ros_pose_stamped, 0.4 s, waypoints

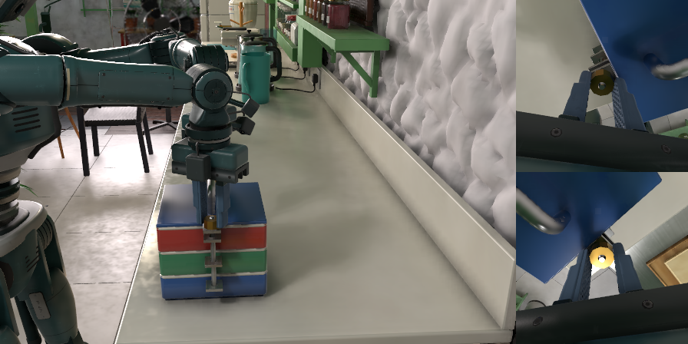R 538 -271 164, 0 1 -100, 95 -32 0, 26. L 497 -63 166, 1 0 -100, -47 -88 0, 26. Base. Camera 706 -1072 534, -11 93 -34, 99 12 0
right_pose: {position: {x: 0.5380, y: -0.2706, z: 0.1640}, orientation: {x: -0.812, y: -0.584, z: -0.003, w: 0.002}}
right_gripper: {position: 0.0259}
left_pose: {position: {x: 0.4969, y: -0.0626, z: 0.1657}, orientation: {x: -0.970, y: 0.243, z: -0.002, w: 0.001}}
left_gripper: {position: 0.0258}
base: {forward: 0.0000, left: 0.0000, turn_left: 0.000}

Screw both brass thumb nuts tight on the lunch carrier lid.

right_pose: {position: {x: 0.5381, y: -0.2706, z: 0.1662}, orientation: {x: -0.811, y: -0.585, z: -0.003, w: 0.002}}
right_gripper: {position: 0.0000}
left_pose: {position: {x: 0.4960, y: -0.0626, z: 0.1658}, orientation: {x: -0.969, y: 0.248, z: -0.003, w: 0.000}}
left_gripper: {position: 0.0003}
base: {forward: 0.0000, left: 0.0001, turn_left: 0.000}
